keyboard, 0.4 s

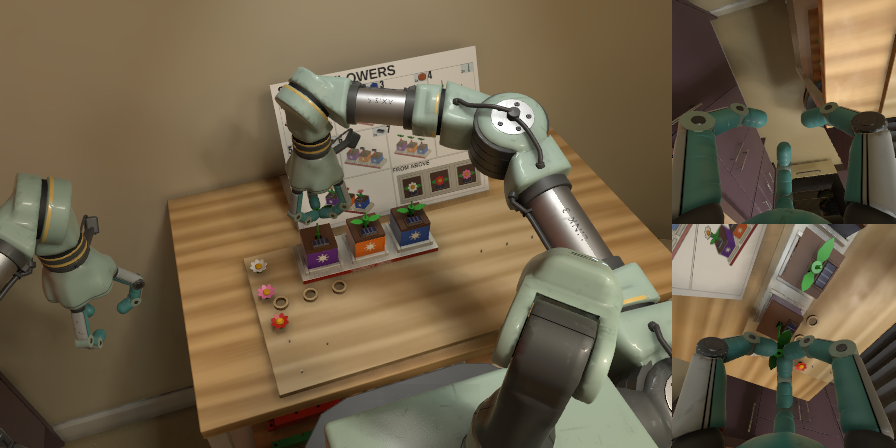R -52 700 686, 1 100 0, 26 0 -96, 6, tips 0 -17 133, 7 4 132, -7 5 132. L -366 701 476, 0 100 0, 82 -1 57, 42, tips 0 29 133, 25 -14 133, -25 -14 133. Base. Camera 847, -2 73 69, 100 3 0

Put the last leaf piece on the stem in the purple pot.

R> a1 f5 w1 k1 e3 x6
